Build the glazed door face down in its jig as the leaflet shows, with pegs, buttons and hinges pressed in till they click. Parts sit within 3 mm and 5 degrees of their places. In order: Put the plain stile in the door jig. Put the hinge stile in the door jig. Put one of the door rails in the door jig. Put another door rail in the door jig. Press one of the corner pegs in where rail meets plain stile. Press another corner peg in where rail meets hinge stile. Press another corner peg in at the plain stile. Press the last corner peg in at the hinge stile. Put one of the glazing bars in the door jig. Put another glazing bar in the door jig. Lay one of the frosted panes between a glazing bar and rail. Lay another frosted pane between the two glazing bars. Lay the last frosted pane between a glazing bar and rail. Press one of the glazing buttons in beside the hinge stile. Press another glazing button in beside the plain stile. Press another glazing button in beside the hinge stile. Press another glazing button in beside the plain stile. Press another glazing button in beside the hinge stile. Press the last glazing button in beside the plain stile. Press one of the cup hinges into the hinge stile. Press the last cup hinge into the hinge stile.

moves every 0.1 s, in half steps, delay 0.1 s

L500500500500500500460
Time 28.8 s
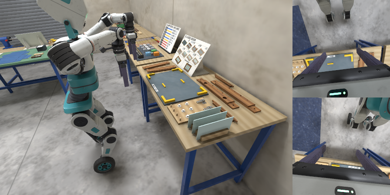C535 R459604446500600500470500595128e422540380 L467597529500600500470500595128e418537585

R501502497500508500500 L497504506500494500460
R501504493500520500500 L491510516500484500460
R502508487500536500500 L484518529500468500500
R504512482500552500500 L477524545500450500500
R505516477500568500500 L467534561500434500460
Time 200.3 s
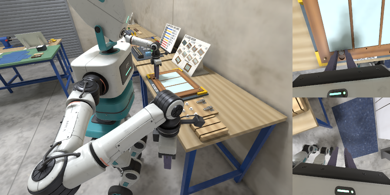C535 R510625324500600500483500401024e446577291 L511650535500600500528500404030e443569563

L503460494
L510454481
L523464458
L535486431
L544500410
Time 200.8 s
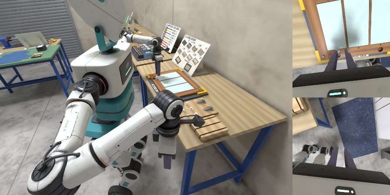C535 R510625324500600499483500401024e446577291 L515640528500600500528500404030e446569563

L551504397
L553506393
L557508391
L554506391
L556504390e627516444
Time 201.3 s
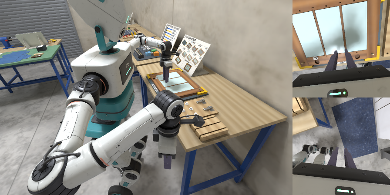C535 R510625324500600499483499401024e446577291 L531642497500600501528501404030e487576558

L556506390
L556506390
L554506391
L554506391
L553506393
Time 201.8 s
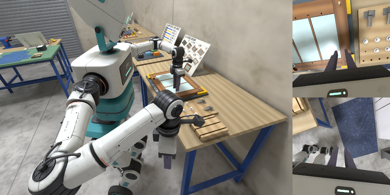C535 R510625324500600499483499401024e446577291 L544643470499600501528501404030e512579541

L553506396
L546510409
L537518430
L524532457
L510548481
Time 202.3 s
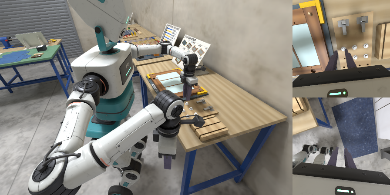C535 R510625324500600499483499401024e446577291 L556646446500600501528501404030e528582516

L503546496
L501530502
L501514502
hold
hold
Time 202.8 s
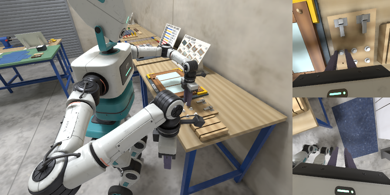C535 R510625324500600500483500401024e446577291 L557655444500600500528500404030e528586514

hold
L500500500500500500470
hold
hold
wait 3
L500492500
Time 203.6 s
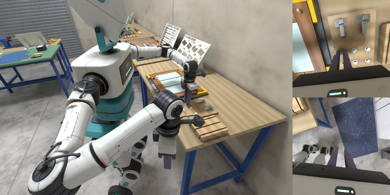C535 R510625324500600500483500401024e446577291 L557655444500600500528500404013e528586514

L500474500e503480501
L500458509
L501452527
L503460555
L505476588
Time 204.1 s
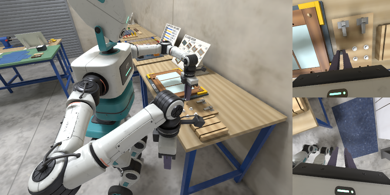C535 R510625324500600500483500401024e446577291 L557645451501600500528500404013e527581520

L505488609
L504490621
L504490623
L504492625
L504492625
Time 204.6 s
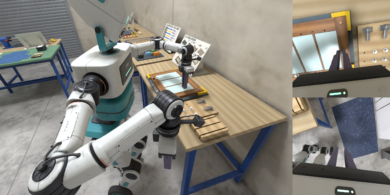C535 R510625324500600500483500401024e446577291 L558642483500600500528499404013e511579542

L504490625
L504490625
L504490625
L504490625
L504490625
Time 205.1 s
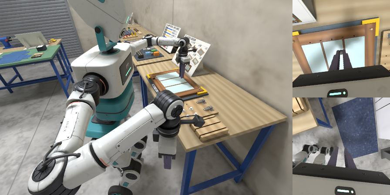C535 R510625324500600500483500401024e446577291 L560639518500600499528499404013e494577555

L505490622
L505490618
L504500603
L504514578
L504528548
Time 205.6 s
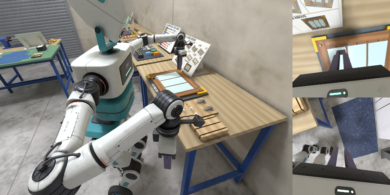C535 R510625324500600500483500401024e446577291 L561639547500600499528499404013e487576558

L501534522
L501528506e497496504
L500514500
hold
hold
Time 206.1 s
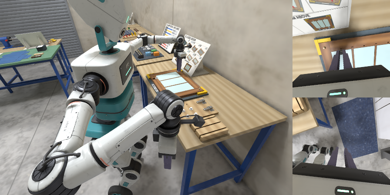C535 R510625324500600500483500401024e446577291 L561644550500600500528500404013e486576558

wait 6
L506512503
L512522505
L508522502
L503514501
R500500500 L500512500
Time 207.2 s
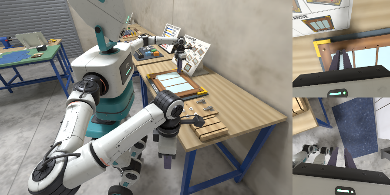C535 R510625324500600500483500401024e446577291 L562648550500600500528500404013e488576558

L500514500
L500516500
L500516500
L500512500
hold
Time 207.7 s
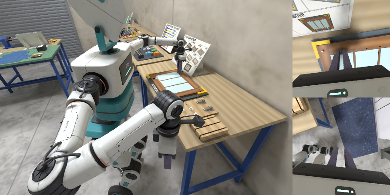C535 R510625324500600500483500401024e446577291 L563650550500600500528500404013e488577558

L500506500
L500500500
L500498500
hold
hold
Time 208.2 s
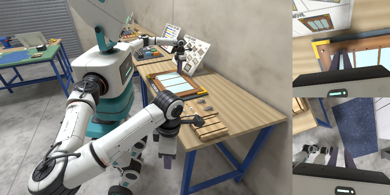C535 R510625324500600499483500401024e446577291 L563650550500600500528500404013e488577558

L500498500500500500517
hold
hold
hold
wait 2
L500490500
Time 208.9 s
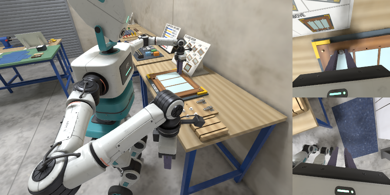C535 R510625324500600500483500401024e446577291 L563650550500600500528500404030e488577558

L500472500
L499458489
L496454472
L494466447
L488486415
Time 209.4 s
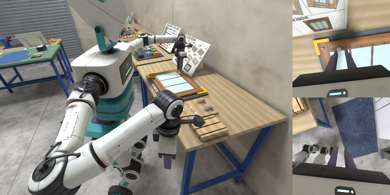C535 R510625324500600499483500401024e446577291 L562641544500600500528500404030e488576558

L488500390
L486504378
L484506374
L483506373e546504475
L485504372e552502470
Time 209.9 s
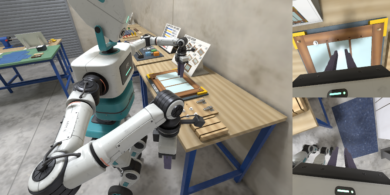C535 R510625324500600499483499401024e446577291 L558641511500600501528501404030e496577554

L485504372e559504461
L485506372e562504455
L486504373e567510443
L486504373e566512437
L485506372e568508424
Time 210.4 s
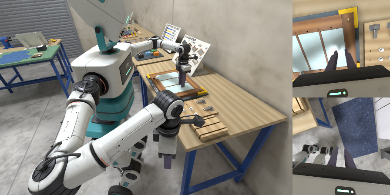C535 R510624324500600499483499401024e446577291 L554643476500600501528501404030e513579539

L483506373e564508417
L483504373e558508414
L486504373e554504402
L487504375
L487506389
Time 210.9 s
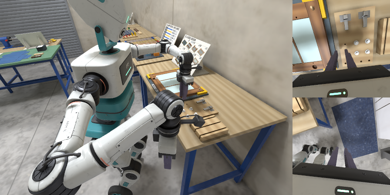C535 R510625324500600499483499401024e446577291 L549644441500600501528501404030e529580513

L489514413
L493528442
L496546472
L500548491
L501532497
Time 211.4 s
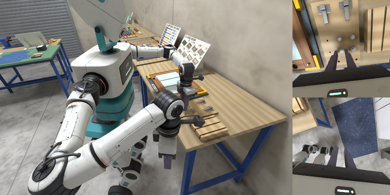C535 R510625324500600499483499401024e446577291 L547652427500600501528501404030e532584501

L500516500
hold
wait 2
L500498500500500500470
hold
L500500500
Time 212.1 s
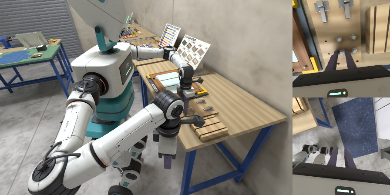C535 R510625324500600500483500401024e446577291 L547654427500600500528500404030e532586501

hold
hold
hold
L500492500
L500476500
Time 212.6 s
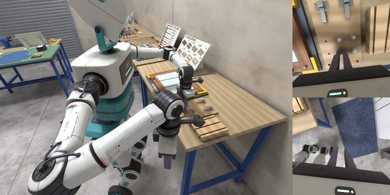C535 R510625324500600500483500401024e446577291 L547654427500600500528500404013e532586501

L498460508
L492452523
L483458548
L472474574
L464486597
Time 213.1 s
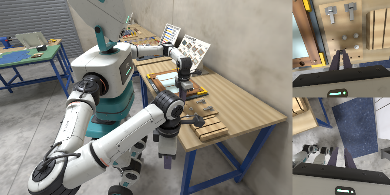C535 R510625324500600500483500401024e446577291 L544644437501600500528500404013e530581511

L458490607
L457490613
L458490614
L458490614
L457490613
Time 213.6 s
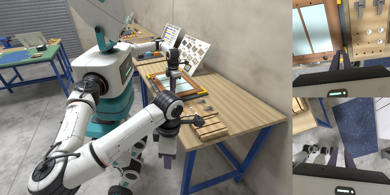C535 R510625324500600500483500401024e446577291 L533641468501600499528499404013e512579540

L457488613
L458488614
L458490612
L458490607
L466500592
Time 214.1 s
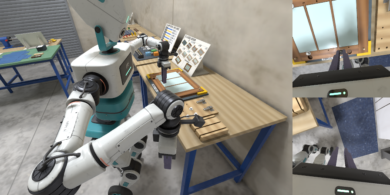C535 R510625324500600500483500401024e446577291 L521638498501600500528499404013e479574561

L476514568
L486528542
L493534517
L498528505
hold
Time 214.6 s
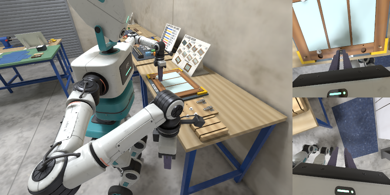C535 R510625324500600500483500401024e446577291 L517644508500600500528500404013e467572564

L500502500
hold
hold
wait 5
L505512502
L511522503
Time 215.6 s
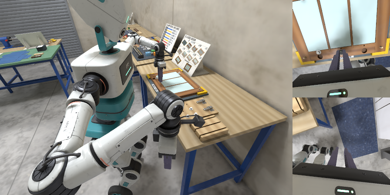C535 R510625324500600500483500401024e446577291 L518645508500600500528500404013e467572564

L510520501
L504514500
L500512500
L500514500
L500516500
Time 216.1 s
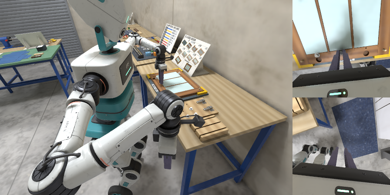C535 R510625324500600500483500401024e446577291 L519650509500600500528500404013e468573563

L500516500
L500512500
L500510500
L500504500
L500498500
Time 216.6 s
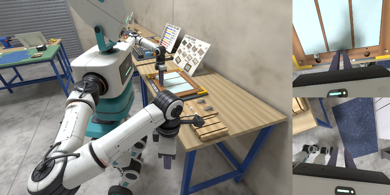C535 R510625324500600500483500401024e446577291 L519651509500600500528500404013e468573563

hold
hold
hold
L500498500500500500517
hold
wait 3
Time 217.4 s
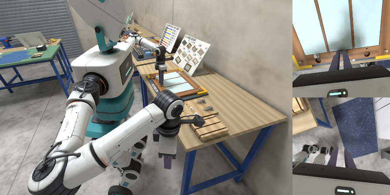C535 R510625324500600499483500401024e446577291 L519651509500600500528500404013e468573563

hold
L500496500
L500482500
L501468497
L507458487
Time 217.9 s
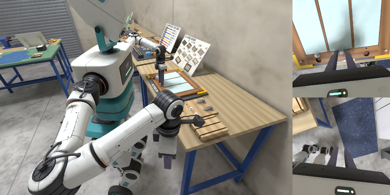C535 R510625324500600500483500401024e446577291 L519649509500600500528500404030e468573563

L514456472
L529474445
L544494421e609518470
L553504405e626518452
L557506396e626514438
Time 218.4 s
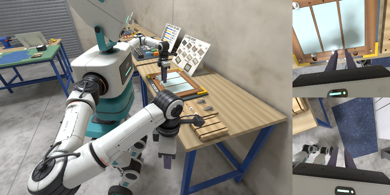C535 R510624324500600499483499401024e446577291 L527641495500600500528500404030e490576556

L557506391
L559506390
L559508390
L558506393
L558506393
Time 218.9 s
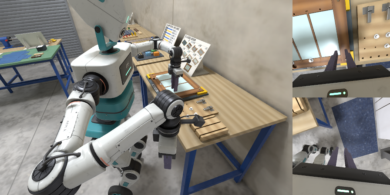C535 R510625324500600499483499401024e446577291 L542642465499600501528501404030e519580532

L560506392
L558506393e551496397
L556508401
L545514421
L533524443
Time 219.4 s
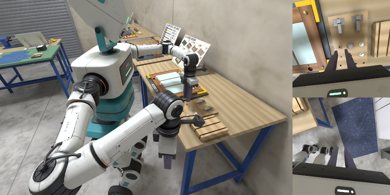C535 R510625324500600499483500401024e446577291 L557644437499600501528501404030e532580505

L518542470
L508550489
L503538501
L501522502
hold
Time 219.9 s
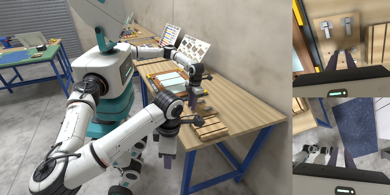C535 R510625324500600499483500401024e446577291 L561654431500600500528500404030e532585500

hold
hold
L500500500500500500470
hold
hold
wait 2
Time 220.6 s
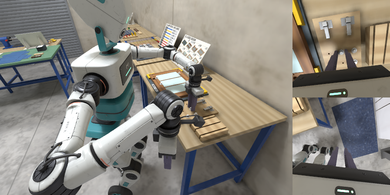C535 R510625324500600500483500401024e446577291 L561654431500600500528500404024e532585501

hold
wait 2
L500492500
L500474500
L501458511
L502452529
